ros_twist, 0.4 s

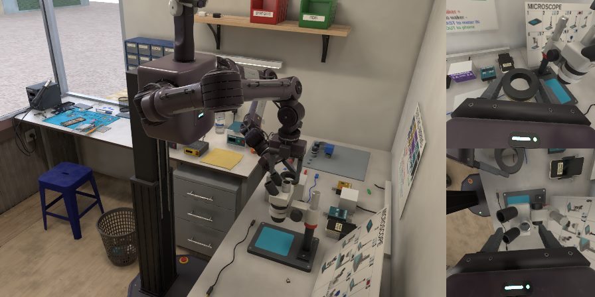R 460 -57 308, 2 0 -100, 100 -1 2, 76. L 444 110 192, 81 -32 -49, -38 -93 -1, 75. Base. Camera 650 -1051 904, -34 82 -46, 92 40 3

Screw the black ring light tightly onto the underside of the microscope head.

right_twist: {linear: {x: 0.002, y: -0.002, z: 0.000}, angular: {x: 0.00, y: 0.02, z: 0.00}}
right_gripper: {position: 0.076}
left_twist: {linear: {x: -0.088, y: -0.198, z: -0.155}, angular: {x: -0.09, y: -0.12, z: -0.88}}
left_gripper: {position: 0.065}
cmd_vel: {linear: {x: 0.000, y: 0.000}, angular: {z: 0.000}}
